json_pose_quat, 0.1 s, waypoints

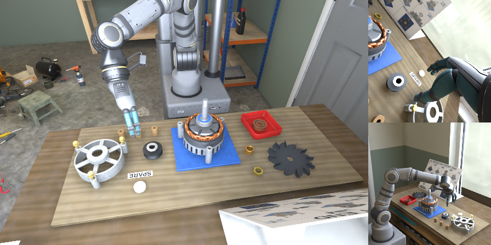R 476 -206 149, -1 0 -100, 99 17 -1, 61, tips 13 2 105, 20 76 105, 6 76 105. Base. Camera 913 -127 527, -74 10 -67, 14 99 -1
{"arm": {"position": [0.476, -0.206, 0.149], "rotation": [0.007, -0.644, -0.765, 0.003], "gripper": 0.061, "thumb": [0.013, 0.002, 0.105], "index": [0.020, 0.076, 0.105], "middle": [0.006, 0.076, 0.105]}, "base": [0.000, 0.000, 0.000]}

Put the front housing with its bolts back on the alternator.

{"arm": {"position": [0.484, -0.305, 0.101], "rotation": [0.001, -0.531, -0.847, 0.002], "gripper": 0.062, "index": [0.021, 0.076, 0.105]}}
